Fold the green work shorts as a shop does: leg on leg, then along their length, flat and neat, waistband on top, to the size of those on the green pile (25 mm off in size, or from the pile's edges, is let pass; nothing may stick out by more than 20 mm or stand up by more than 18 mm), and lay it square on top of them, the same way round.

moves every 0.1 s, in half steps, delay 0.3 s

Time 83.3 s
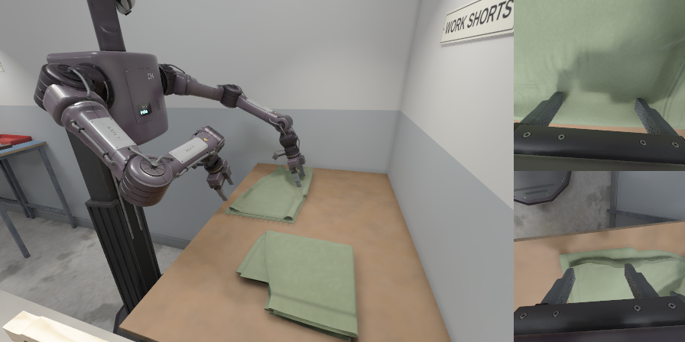C524 R467618462525592531522463590075e436556366 L550633510529595490533500595110e467533542

L487478492
L478478486501502502500
L465480478501504502500
L453482472500504500500
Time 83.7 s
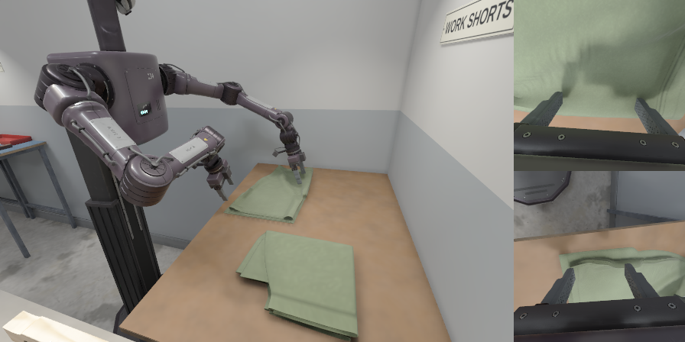C524 R467618462525592531522463590075e436556366 L550629510530595490533500594110e467530544

L442482467500504500500
L437484462500504500500
L434488461500504500500
L436490460500504500500
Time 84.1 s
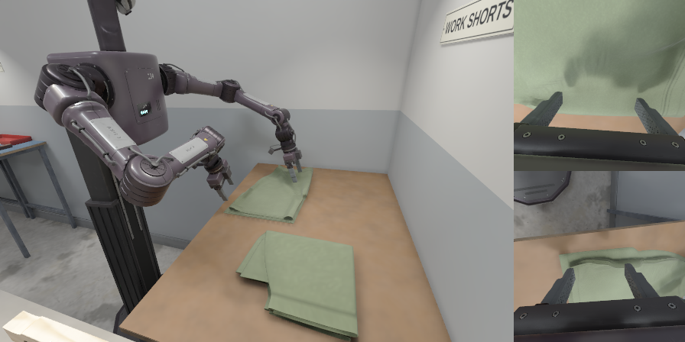C524 R467618462525592531522463590075e436556366 L543625506529595489535500594110e464528549

L441492463500504500500
L444498466500504500500
L442504467500504500500e498502501
L440508465500504500500
